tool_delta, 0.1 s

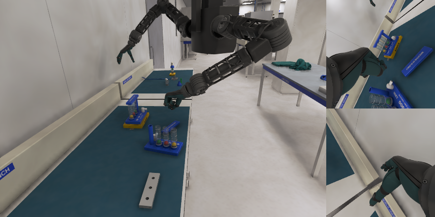R -313 229 1595, 0 100 0, -94 0 -35, 96, tips 15 -12 123, 21 106 124, 4 106 125, -13 107 122. L 8 398 921, -40 91 -12, 71 23 -66, 0, tips 35 -65 102, 21 -42 64, 5 -40 64, -10 -38 59. Base. Camera 555, -2 38 92, 100 5 0

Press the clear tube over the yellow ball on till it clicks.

L489517504499507491500t499500500i500500500m500500500r500500500 B500500500
